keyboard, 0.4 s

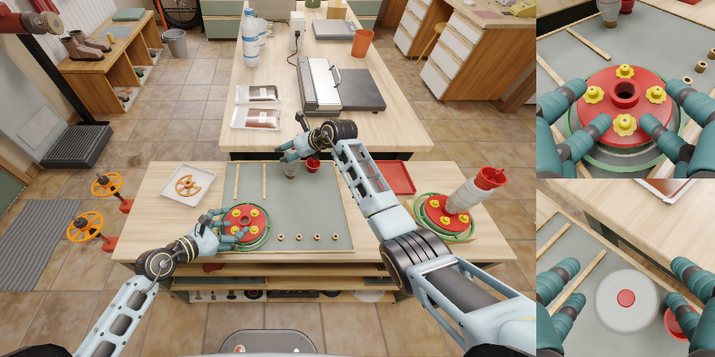R 75 540 535, -42 74 52, 78 0 62, 77, tips 19 -47 131, 19 47 131, -19 47 131, -19 -47 131. L -98 599 290, 63 45 63, 71 0 -70, 66, tips 19 42 131, 19 -41 131, -19 -21 131, -19 21 131. Base. Head 0 53. Camera 685, 0 80 60, 100 0 0

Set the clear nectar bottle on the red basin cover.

-
